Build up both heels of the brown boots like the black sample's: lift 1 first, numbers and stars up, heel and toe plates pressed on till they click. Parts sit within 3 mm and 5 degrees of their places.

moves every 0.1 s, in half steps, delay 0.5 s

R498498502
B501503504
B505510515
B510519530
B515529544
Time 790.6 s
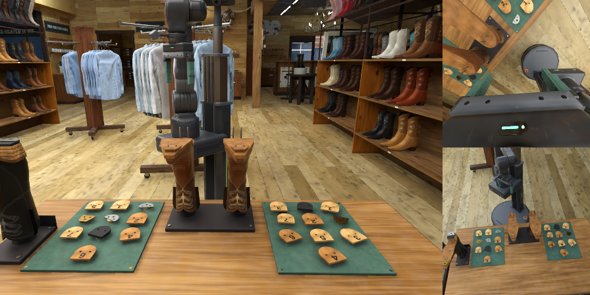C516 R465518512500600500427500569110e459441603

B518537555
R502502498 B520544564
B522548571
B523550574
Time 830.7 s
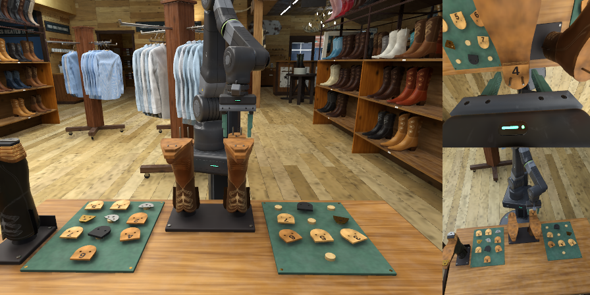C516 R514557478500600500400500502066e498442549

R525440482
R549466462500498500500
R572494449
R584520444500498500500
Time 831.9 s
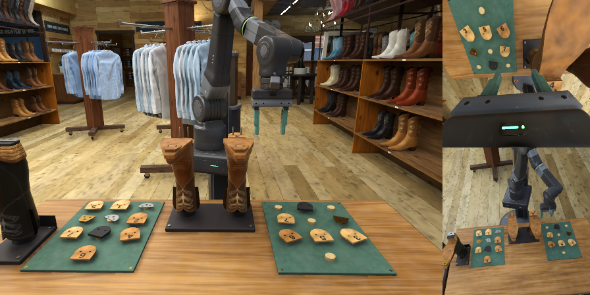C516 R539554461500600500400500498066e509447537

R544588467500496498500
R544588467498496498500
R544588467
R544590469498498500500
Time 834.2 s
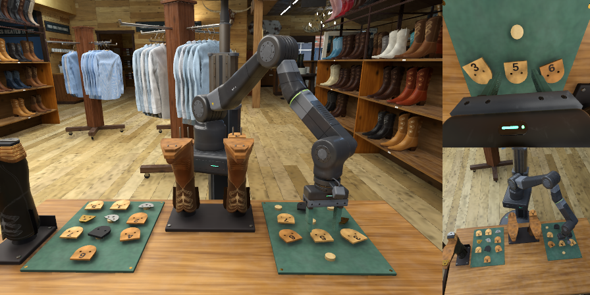C516 R573616436500600499400499492066e546492497

R500510502
hold
hold
R498498502500500498478
hold
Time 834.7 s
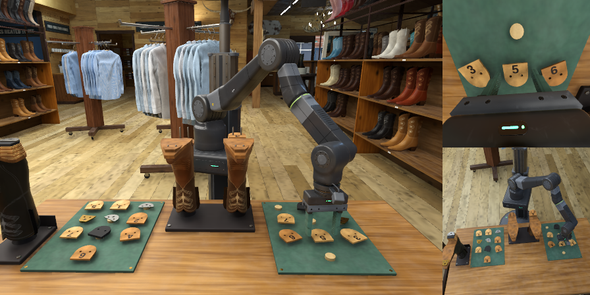C516 R573621436499600500400499492066e547495496

hold
hold
hold
hold
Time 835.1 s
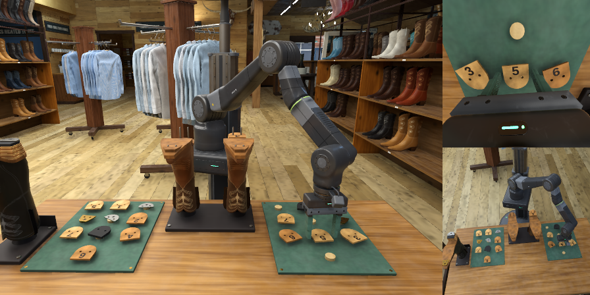C516 R573622436500600500400500492066e547497495

R500484502
R498462502
R489436509
R475414518
R464402527
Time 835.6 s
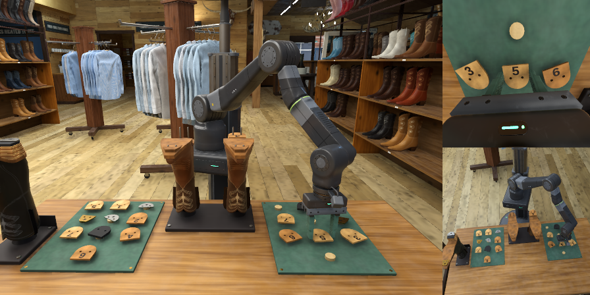C516 R573622436500600500400500492054e547496495

R456402533500502502500
R450406536
R448406536500504500500
R447408538502504500500
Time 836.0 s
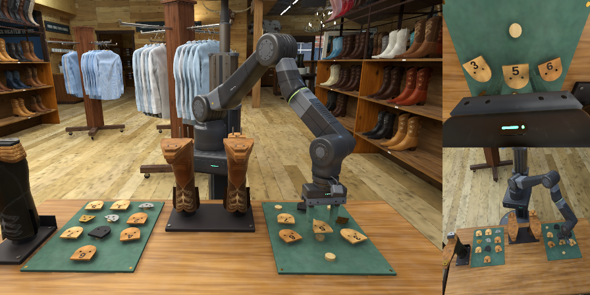C516 R571613437500600500400500492054e545491497

R445410540502504500500
R445410540500504502500
R445410540500506502500
R445410540
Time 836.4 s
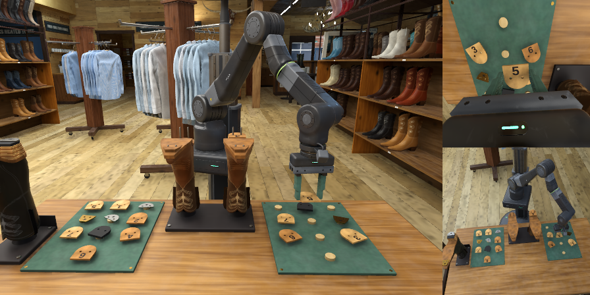C516 R562592444500600500400500493054e536474507

R443412540502504500500
R439414541500506500500
R437418543
R431428547500504502500
